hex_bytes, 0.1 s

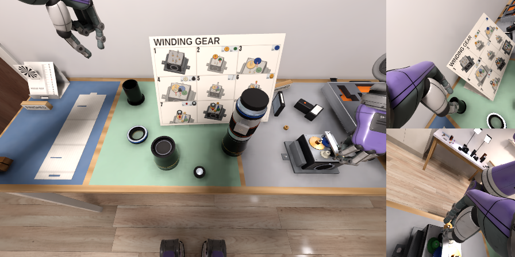R 412 406 182, -1 100 0, -30 -1 -95, 10, tips 15 33 124, 24 57 126, 6 60 126, -10 41 66. L -220 200 343, 0 100 0, -50 0 -87, 11, tips 15 -28 124, 15 -65 126, 6 -44 74, -10 -40 66. Base. Head 0 57. Camera 523, 0 84 54, 100 0 0

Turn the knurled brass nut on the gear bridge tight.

80080080080F7FAA76FFF80682F7E97FB7ED7F58007E97F28008007EC800800800800800800E0E800800800800800800800800800800800800800800800800800
